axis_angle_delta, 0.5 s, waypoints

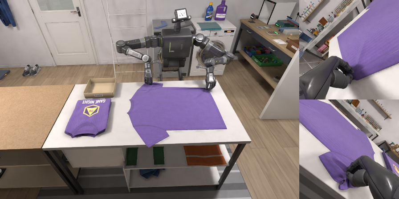R 407 -270 16, 4 0 -100, 100 9 4, 0, tips 16 52 119, 23 58 127, 4 51 124, -12 48 122, -27 50 109. L 510 222 16, 3 0 -100, -100 0 -3, 0, tips 16 -46 122, 26 -56 126, 4 -57 125, -12 -50 122, -28 -52 109. Base. Camera 1691 -270 925, -76 -1 -65, 1 100 -3

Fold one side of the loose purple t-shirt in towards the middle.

right position: 1.5 -0.1 1.7; rotation: -0.19 0.98 0.06 0.7; thumb: 0.3 2.0 -1.2; index: -0.3 -2.4 -1.1; middle: 0.1 -0.8 -0.4; ring: 0.0 0.0 0.0; little: 0.0 0.0 0.0
left position: 0.4 -0.1 0.5; rotation: 0.16 0.99 -0.01 2.1; thumb: 0.4 -2.7 -1.5; index: -0.7 1.9 -0.9; middle: 0.1 1.2 -0.5; ring: 0.0 0.0 0.0; little: 0.0 0.0 0.0
base: 0.0 0.0 0.0
